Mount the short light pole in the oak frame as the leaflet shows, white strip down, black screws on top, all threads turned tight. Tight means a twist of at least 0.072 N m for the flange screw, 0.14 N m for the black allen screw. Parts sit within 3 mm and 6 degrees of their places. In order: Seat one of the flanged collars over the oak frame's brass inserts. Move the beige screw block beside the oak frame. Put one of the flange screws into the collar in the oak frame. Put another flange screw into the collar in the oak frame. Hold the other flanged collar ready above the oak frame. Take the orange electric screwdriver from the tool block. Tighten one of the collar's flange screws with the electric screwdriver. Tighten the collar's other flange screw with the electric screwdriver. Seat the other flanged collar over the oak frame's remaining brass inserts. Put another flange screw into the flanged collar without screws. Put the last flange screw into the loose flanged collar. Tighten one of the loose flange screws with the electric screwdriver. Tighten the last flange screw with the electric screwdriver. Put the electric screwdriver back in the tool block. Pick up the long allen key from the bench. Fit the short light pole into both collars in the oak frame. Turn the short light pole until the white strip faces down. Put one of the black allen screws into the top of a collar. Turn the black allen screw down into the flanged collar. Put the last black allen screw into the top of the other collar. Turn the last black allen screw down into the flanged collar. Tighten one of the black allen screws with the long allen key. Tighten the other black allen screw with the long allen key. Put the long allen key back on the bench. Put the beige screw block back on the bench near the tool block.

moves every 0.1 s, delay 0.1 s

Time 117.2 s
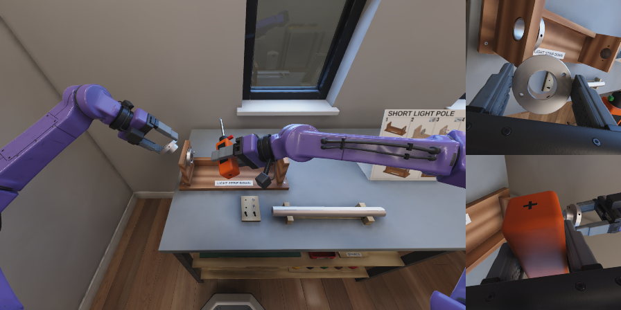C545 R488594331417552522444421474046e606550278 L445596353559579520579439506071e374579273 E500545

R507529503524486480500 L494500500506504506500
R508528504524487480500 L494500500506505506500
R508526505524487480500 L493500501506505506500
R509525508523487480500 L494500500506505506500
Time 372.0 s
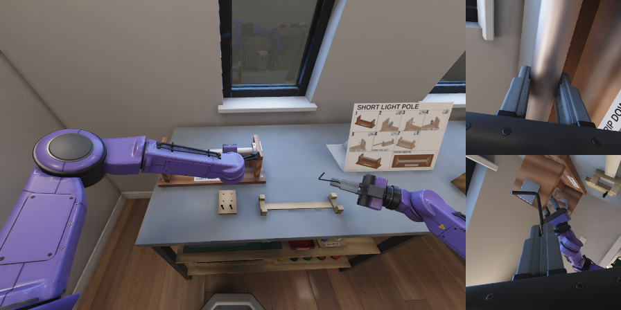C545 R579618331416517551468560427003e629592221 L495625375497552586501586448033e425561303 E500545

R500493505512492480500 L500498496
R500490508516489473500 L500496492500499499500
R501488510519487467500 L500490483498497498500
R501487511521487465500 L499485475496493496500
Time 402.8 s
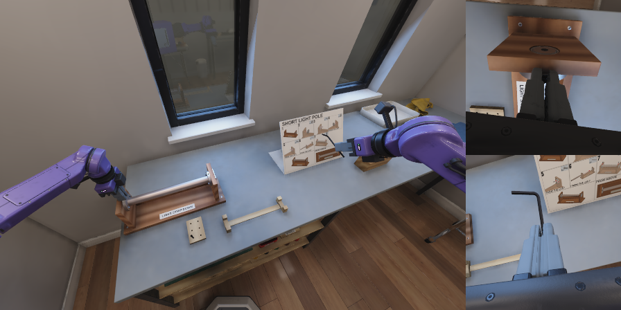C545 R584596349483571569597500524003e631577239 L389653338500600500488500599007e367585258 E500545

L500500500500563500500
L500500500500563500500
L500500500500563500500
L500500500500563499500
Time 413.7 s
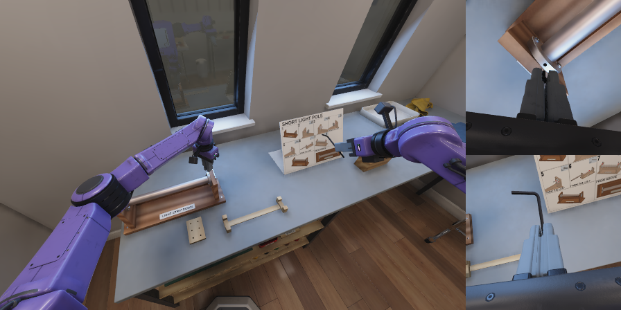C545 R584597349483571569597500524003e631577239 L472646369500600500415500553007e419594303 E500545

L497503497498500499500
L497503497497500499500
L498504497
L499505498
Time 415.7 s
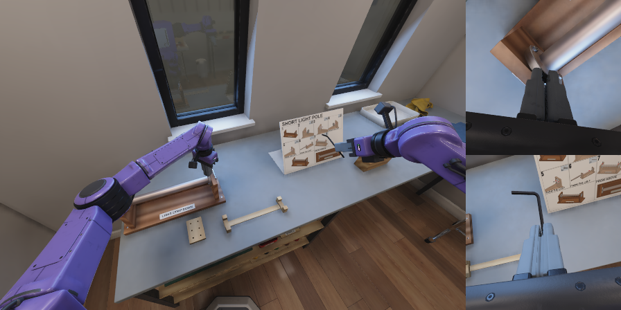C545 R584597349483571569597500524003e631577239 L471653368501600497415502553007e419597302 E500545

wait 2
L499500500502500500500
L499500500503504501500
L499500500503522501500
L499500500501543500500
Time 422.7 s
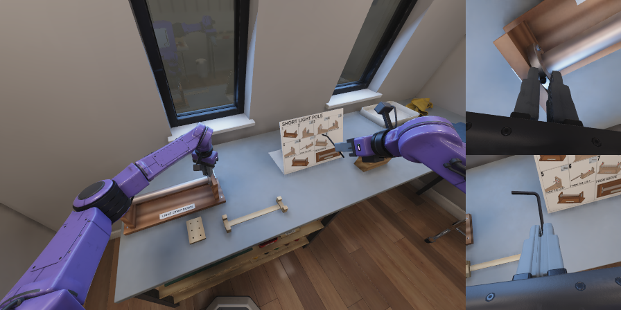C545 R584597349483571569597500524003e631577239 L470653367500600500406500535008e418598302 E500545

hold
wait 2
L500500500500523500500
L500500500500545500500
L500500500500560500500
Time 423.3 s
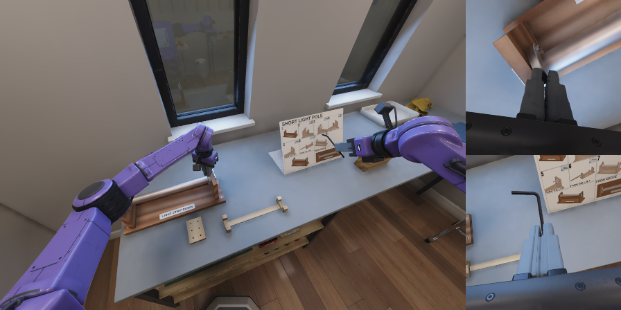C545 R584597349483571569597500524003e631577239 L470653367500600500409500542007e418598302 E500545

L500500500500562500500
L499500500500563500500
L499500500500563500500
L499500500500563500500
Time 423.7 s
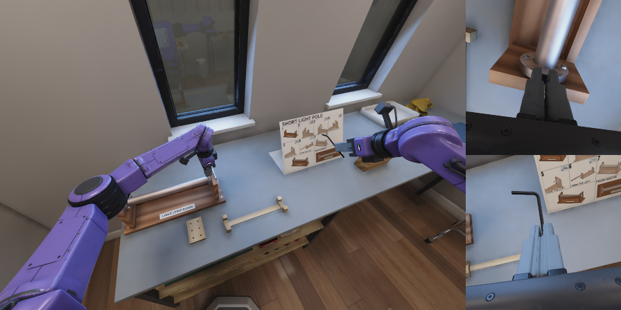C545 R584597349483571569597500524003e631577239 L471653367500600500467500594007e417594303 E500545

L499500500500563500500
L499500500500563500500
L500500500501563500500
L500500500501563500500
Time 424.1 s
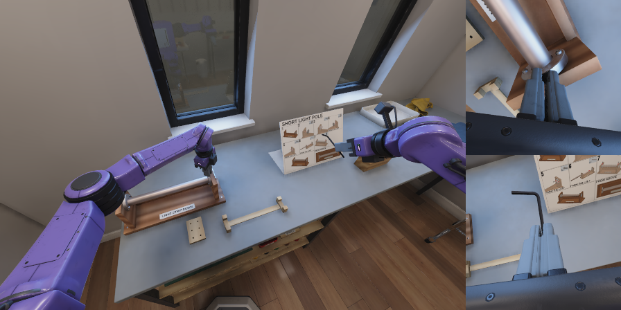C545 R584597349483571569597500524003e631577239 L470653367500600499547500588007e417590303 E500545

L500500500500563500500
L500500500500563500500
L500500500500563500500e500496500
L500500500500563500500
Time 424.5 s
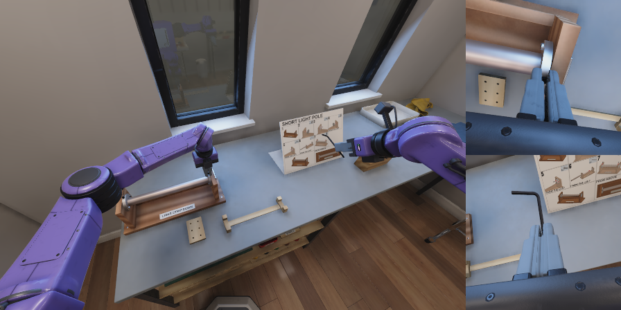C545 R584597349483571569597500524003e631577239 L471653367500600500597500526007e417587304 E500545

L499500500500563500500
L499500500500563499500
L499500500500563499500
L499500500500563500500
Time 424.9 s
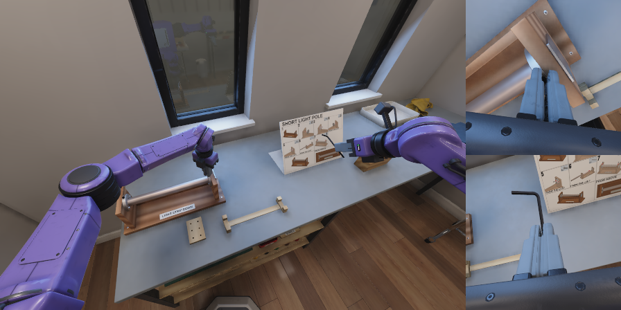C545 R584597349483571569597500524003e631577239 L470653368500600500585500447007e417585304 E500545

L499500500500563500500
L500500500500563500500
L500500500500563500500
L500500500500564500500
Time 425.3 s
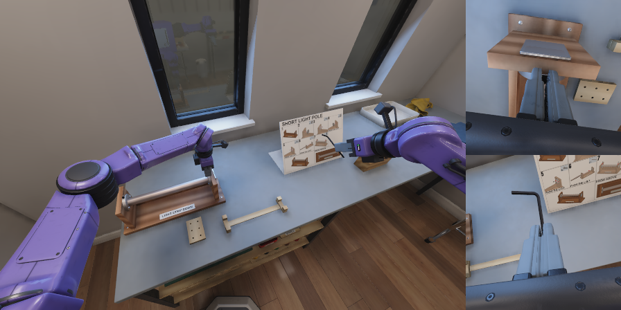C545 R584597349483571569597500524003e631577239 L470653367500600500519500402007e418582304 E500545

L499500500500564500500
L499500500500563500500
L499500500500563500500e500498501
L499500500500563500500
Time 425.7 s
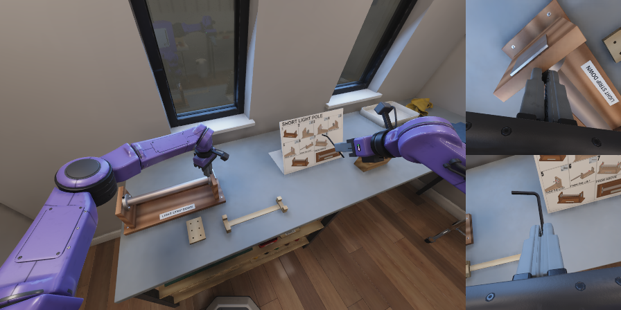C545 R584597349483571569597500524003e631577239 L470653367500600500440500420007e418580304 E500545

L499500500500559500510
L500500500500540500508
L500500500500519500500
hold
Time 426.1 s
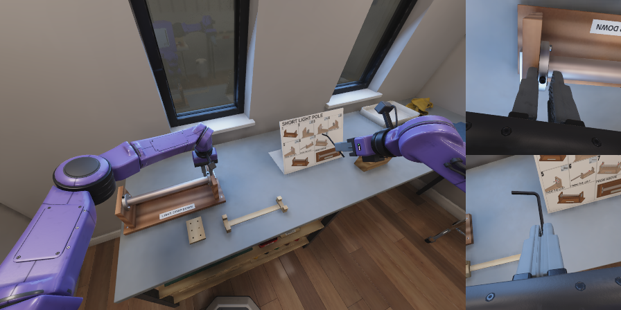C545 R584596349483571569597500524003e631577239 L470653367500600500402500480015e419579304 E500545

L500500500500497500500
L500500500500477500500
L500500500500455500500
L500500500500441500500
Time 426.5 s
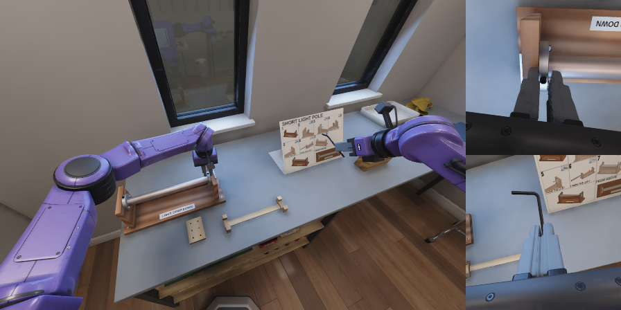C545 R584596349483571569597500524003e631577239 L470653368500600500403500475015e419579304 E500545

L500500500500437500500
L500500500500437500500
Re500499500 L499500500500437500500e497508499
L500500499500437500500
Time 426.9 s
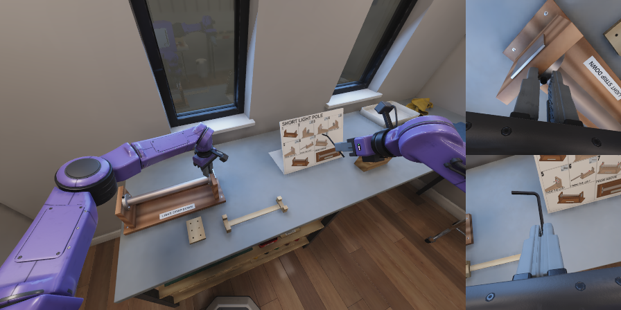C545 R584596349483571569597500524003e631577239 L470653368500600500449500414015e419580304 E500545

L500500499500437500500
L500500500500437500500
L500500500500437500500
L500500500500437500500
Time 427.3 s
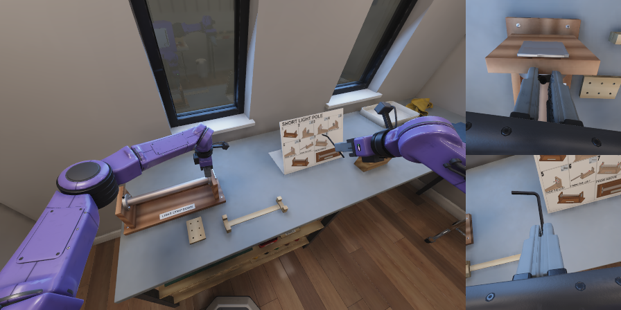C545 R584597349483571569597500524003e631577239 L471653367500600500529500404015e418583304 E500545

L500500500500437500500
L499500500500437500500
L499500500500437500500
L500500500500437500500
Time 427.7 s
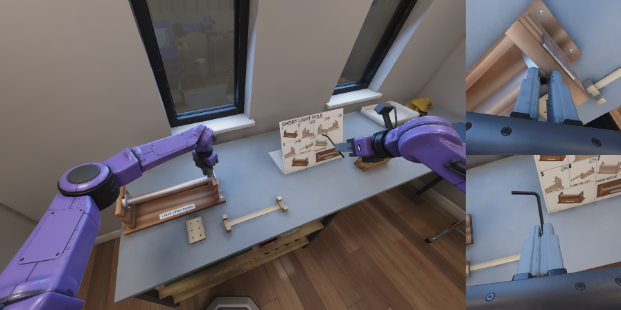C545 R584597349483571569597500524003e631577239 L470653368501600500590499456015e417585304 E500545

L500500500500437501500e501510499
L500500500500437501500
L500500500500437500500
L500500500500437500500
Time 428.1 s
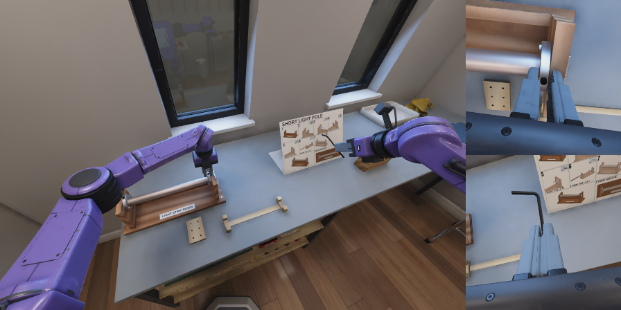C545 R584597349483571569597500524003e631577239 L470654368500600500593500536015e417588303 E500545

L500500499500437500500
L500500499500437500500
L500500500500437500500
L500499500500437500500
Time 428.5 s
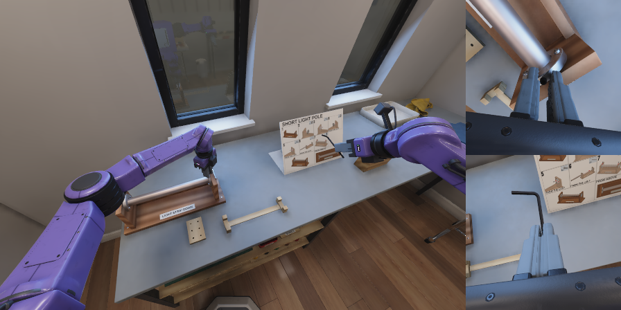C545 R584597349483571569597500524003e631577239 L470654367500600500538500593015e417591303 E500545

L500500500500437500500
L500500500500437500500
L500500500500437500500
L500500499499437500500
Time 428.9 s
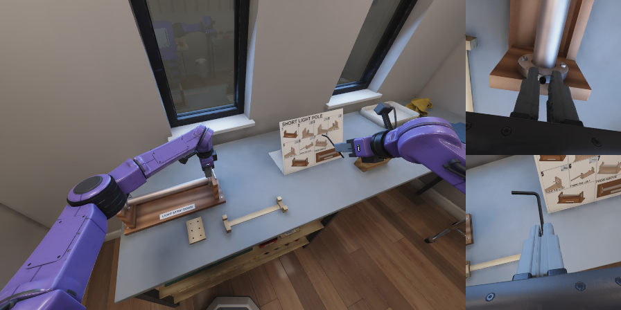C545 R584597349483571569597500524003e631577239 L470654368500600500458500591015e417594302 E500545

L500500500500440500500e502512498
L500500500500459500500
L500500500
hold
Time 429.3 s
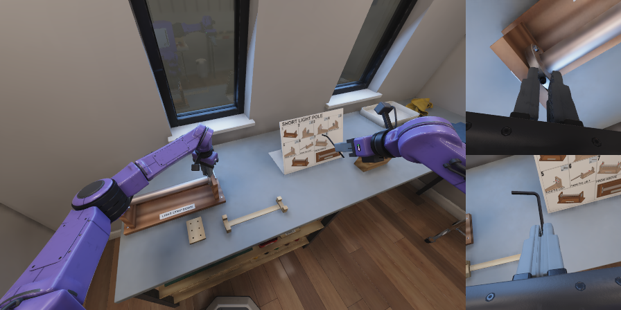C545 R584597349483571569597500524003e631577239 L470653368500600500408500538015e418597302 E500545

L500500499500500500485
hold
hold
hold
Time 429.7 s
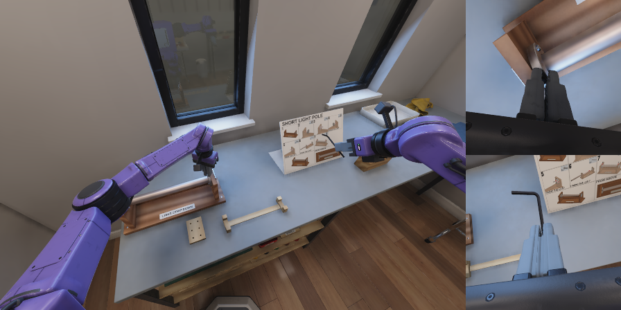C545 R584597349483571569597500524003e631577239 L470653367500600500406500535007e418598302 E500545

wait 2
L500500500500523500500
L500500500500546500500
L499500500500561500500
L499500500500562500500
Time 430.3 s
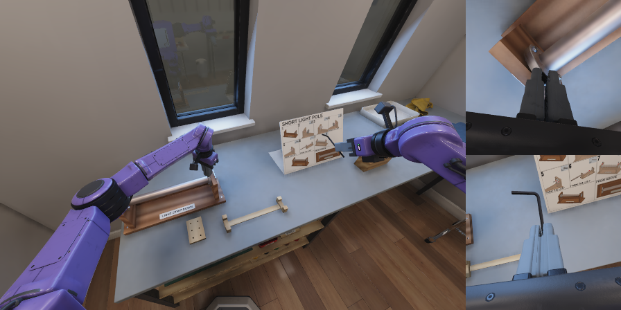C545 R584597349483571569597500524003e631577239 L471653368500600500419500559007e418596302 E500545

L499500500500563500500
L499500500500563500500
L499500500500563500500
L499500500500563500500
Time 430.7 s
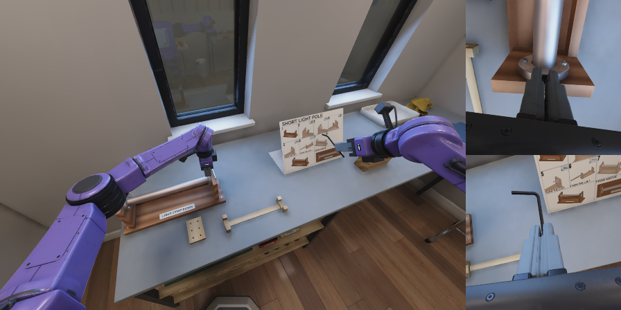C545 R584597349483571569597500524003e631577239 L470653368500600500487500599007e417592303 E500545

L499500500500563500500
L499500500500563500500
L499500500500563500500
L500501500501563500500
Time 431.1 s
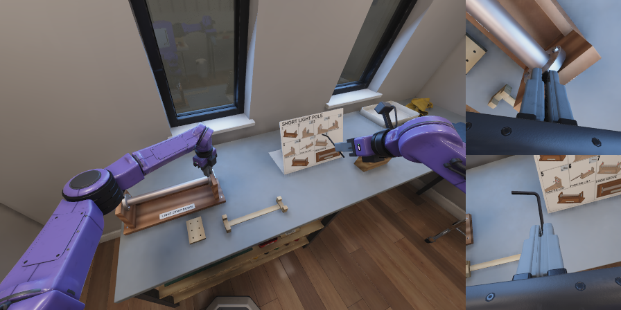C545 R584597349483571569597500524003e631577239 L470653367500600500564500577007e417589303 E500545

L500501500501563500500e499495500
L500501500500563500500
L499501500500563500500
L499501500500563500500
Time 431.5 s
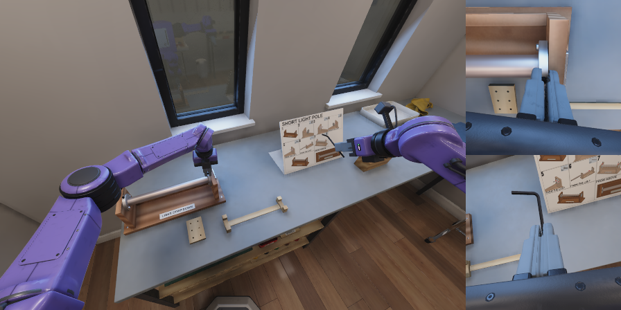C545 R584597349483571569597500524003e631577239 L471653368500600500600500505007e417586304 E500545

L499501500500563500500
L500501500500563500500
L500501500500563500500
L500501500500563500500
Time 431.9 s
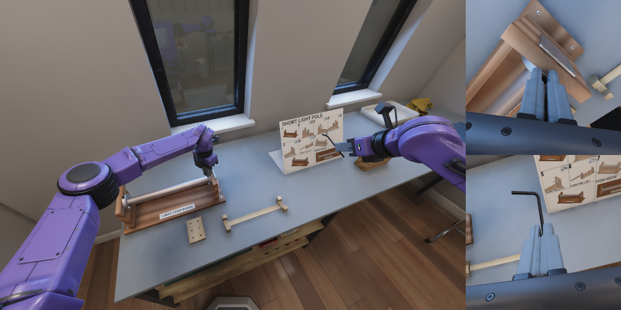C545 R584597349483571569597500524003e631577239 L470653368500600500572500431007e417583304 E500545

L500501500500563500500e499498499
L500501500500563500500
L500501500499563500500
L500501500499563500500
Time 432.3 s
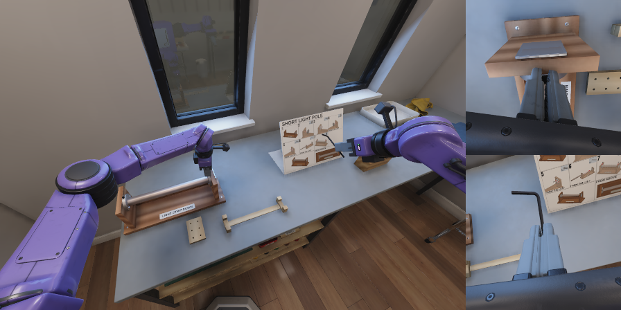C545 R584597349483571569597500524003e631577239 L470654368500600501498501400007e418582304 E500545

L500501500500563500500
L500501500500563500500
L500501500500563500500
L500501500500560500500
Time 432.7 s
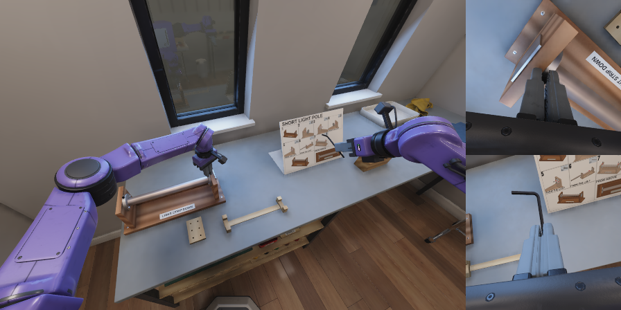C545 R584597349483571569597500524003e631577239 L470654368500600500426500433007e418580304 E500545

L500501500500541500500
hold
hold
hold
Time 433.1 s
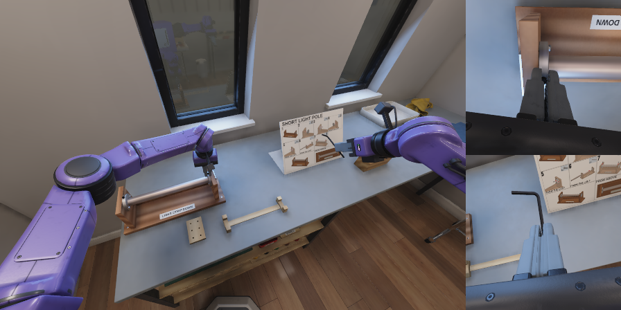C545 R584597349483571569597500524003e631577239 L470654368500600500401500483007e419579304 E500545

R496500500497503503500 L499501500499500500513
R492500500492506506500 L500500500
R484500500485511511500 L500494500500499499500
R477500500479514515500 L502485499499495498500
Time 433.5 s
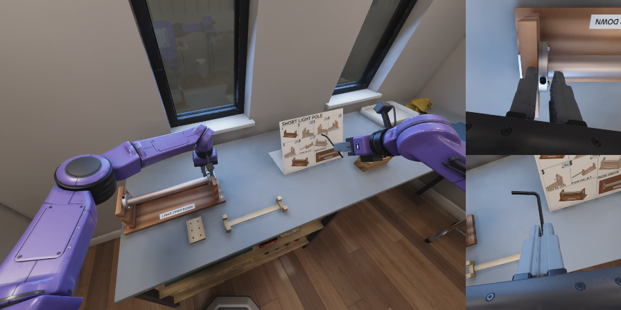C545 R583597349483573566598504521003e631576241 L470654368500600500401500484020e419579305 E500545

R472500500475518519500 L505470495498487495500
R470499499473519520500 L510459490496478491500
R469499498472520521500 L516450486494468487503
R468498498472520521500 L520446484492460483500
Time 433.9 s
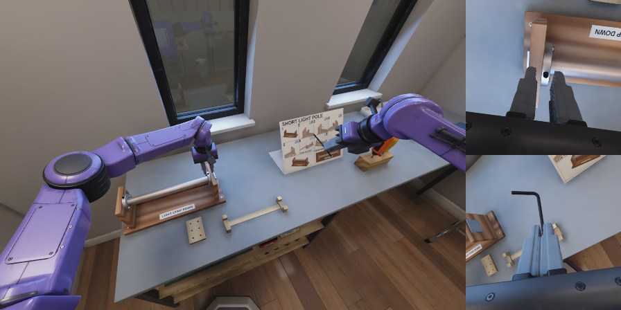C545 R574597349477585547596529495003e627567252 L472644366506600498405505470020e416575303 E500545

R468498499472520522500 L522445482491455482500e473498490
R468497500472520522500 L522445483491453481500e471500488
R467496500472520522500 L522445483490453481500
R467495500472520521500 L522444484490453480500
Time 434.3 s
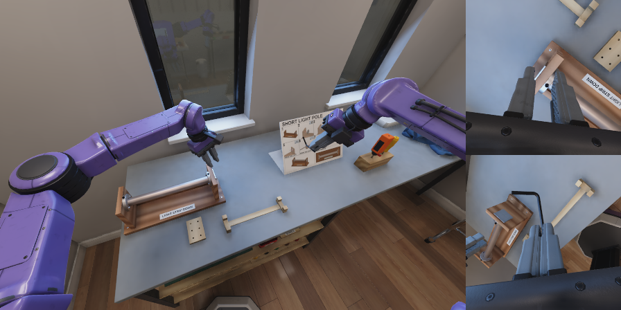C545 R562596349460589522578545457003e621560263 L480624359529596498438517423023e406573300 E500545

R467494500472520521500 L522443485491453480503
R467495500472520522500 L521444486491454481500
R467494501472521522500 L520446486491455481500
R468493502472521522500 L518449487491458482500
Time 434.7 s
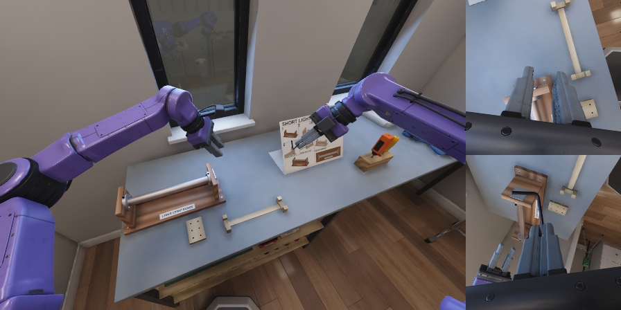C545 R549594349440580504549541423003e616558271 L488603354550586512498515401026e397571295 E500545

R468493503472520522500e496510510 L514459490493465485500
R468493503472520522500 L510471493494475490500
R468492504472520522500 L505485497497486494500
R469492505472520521500 L502494499
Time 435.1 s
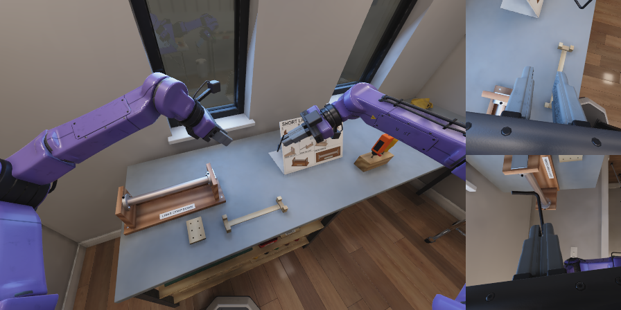C545 R537592351419559497516518403003e614561275 L494587350556577529544502410026e394568292 E500545

R469492506472520521500 L500499500
R469492506472520521500
R470492506473521522500
R472493507473521522500
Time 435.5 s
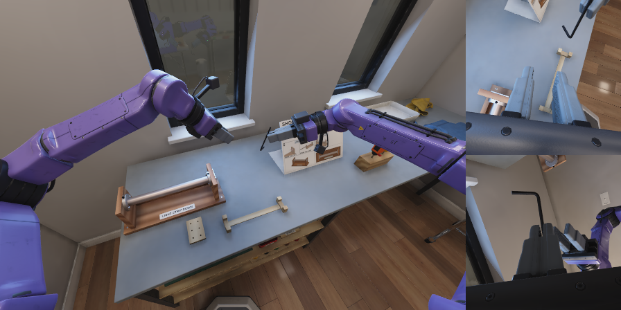C545 R525589353406534503490482402003e614564276 L494585349557576531549500413026e394568292 E500545

R473493507474520521500
R475494507476518519500
R480495505481514515500
R487497503487510510500
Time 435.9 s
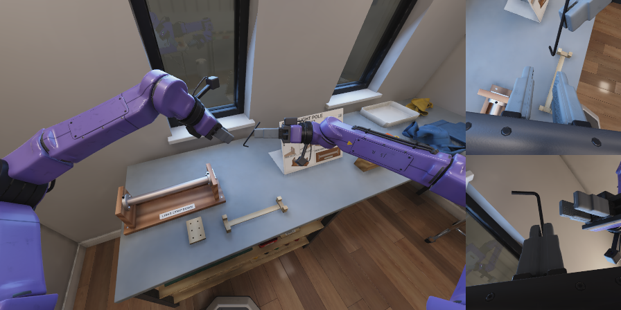C545 R514586356403511520477446419003e615568276 L494585349557576531549500413026e394568292 E500545

R494498501493505505500
R498499500
hold
hold
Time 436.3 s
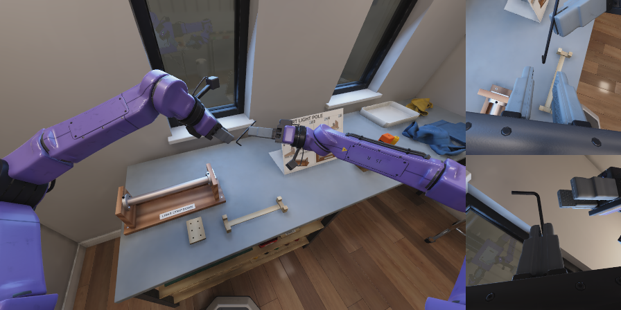C545 R511585357404505528476434429003e615570276 L494585349557576531549500413026e394568292 E500545

hold
L502504501500500500490
L506508503500500501489
L512515506
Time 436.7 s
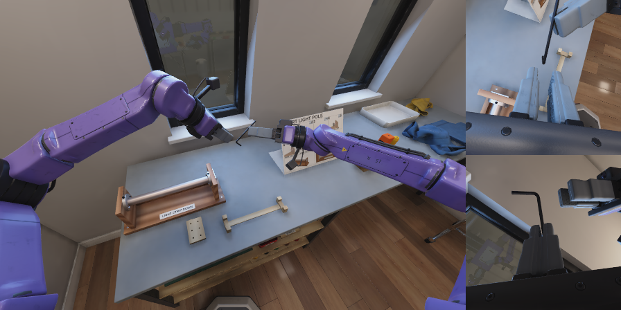C545 R511585357404505528476434429003e616570276 L495586350557576531549500413015e394568292 E500545

L515520509501500502500e513508510
L516521509
L513518508
L509512505
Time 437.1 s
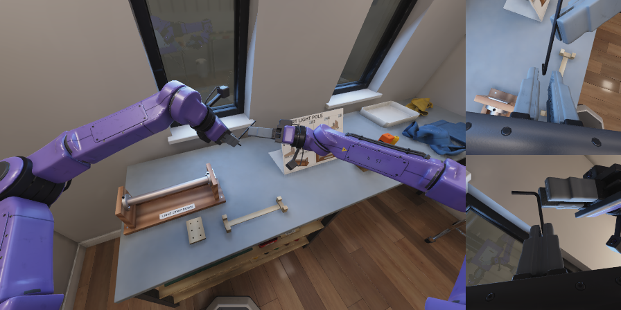C545 R511585357404505528476434429003e615570276 L500593352555577531548501412015e398571295 E500545

L505507502
L502503501
hold
hold
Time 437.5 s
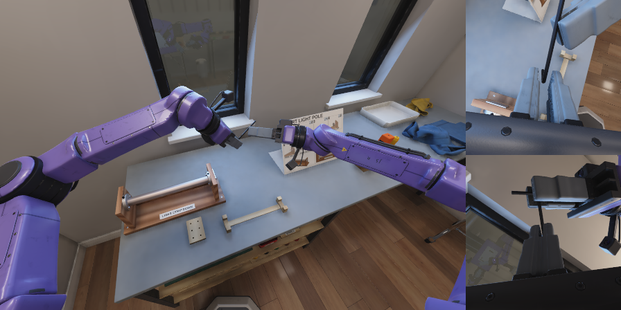C545 R511585357404505528476434429003e615570276 L502596354555577532548501413015e400572297 E500545

hold
L500500499500500500485
hold
hold
hold
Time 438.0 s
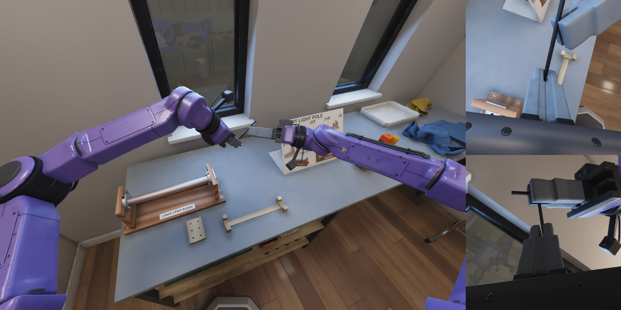C545 R511585357404506528476434429003e615570276 L502596354555577532548501413004e400572297 E500545

hold
hold
R500500500500500500519
hold
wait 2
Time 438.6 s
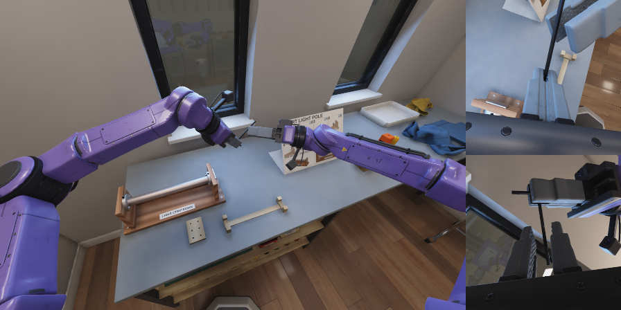C545 R511585357404506528476434429022e615570276 L502596354555577532548501413004e400572297 E500545

R502499499
R506499498
R515500496
R528501494
R539506494 L498497499
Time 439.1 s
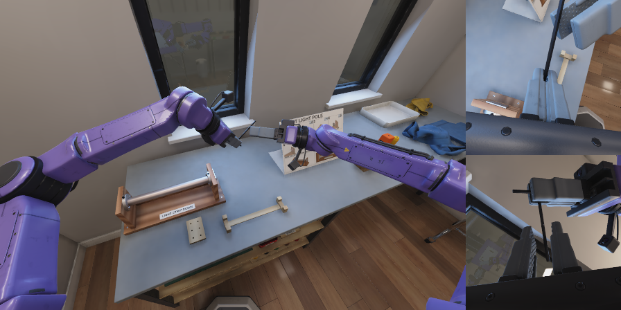C545 R514585356404506528476434429022e617570275 L502596354555577532548501413004e400572297 E500545

R545515498 L495493497
R544525503 L490488495499498500500
R539531508 L484486494497493499500
R530528509500500500500 L479493498493483499500
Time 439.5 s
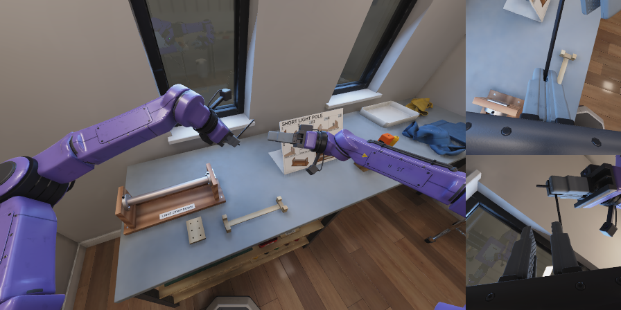C545 R529590355404505528476434429022e621573268 L500593353555577532549501413004e398571296 E500545

R520520508 L477506503489472498500
R510511504 L479521509486463498500
R504505502 L481531512484457497500
L482536514483453497500
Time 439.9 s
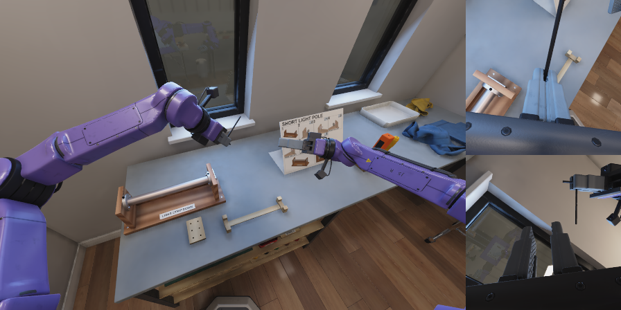C545 R538598358404505528476434429022e622576267 L492595353546580538574490433004e396569294 E500545

L481537514482452497500e513505509
L481537513482452497500e515506510
L482538512482452497500e517509511
L483538511482452497500
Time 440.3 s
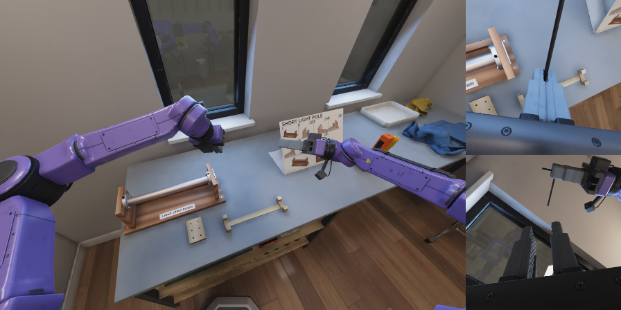C545 R538599358404505528476434429022e622576267 L485608359524589540597477491004e399571296 E500545

L483537510483452497500
L483537510483452497500
L483536510483452497500
L484537509482453497500
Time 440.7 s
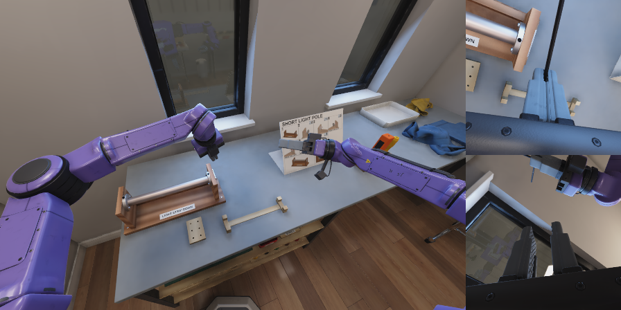C545 R538599358404505528476434429022e622576267 L479623363506596527581479555004e407575300 E500545

L485536508483455497500
L488534507485461497500
L491531505489469498500
L495525503493480499500
